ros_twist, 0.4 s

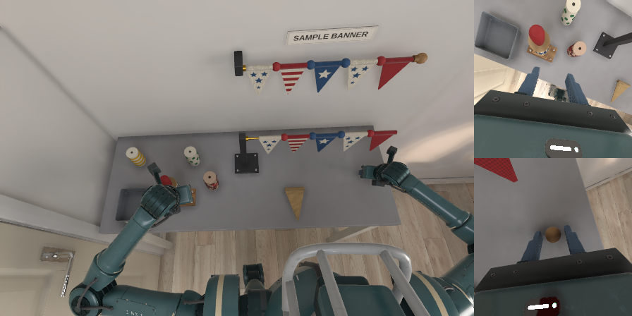R 493 -327 27, 36 -6 -93, -17 -99 0, 44. L 365 363 243, 35 7 -94, 19 -98 0, 52. Base. Camera 136 146 990, 42 4 -91, -2 -100 -5

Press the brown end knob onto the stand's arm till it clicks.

right_twist: {linear: {x: 0.003, y: 0.000, z: -0.007}, angular: {x: 0.00, y: 0.00, z: 0.00}}
right_gripper: {position: 0.044}
left_twist: {linear: {x: 0.000, y: 0.000, z: 0.000}, angular: {x: 0.00, y: 0.00, z: 0.00}}
left_gripper: {position: 0.052}
cmd_vel: {linear: {x: 0.000, y: 0.000}, angular: {z: 0.000}}
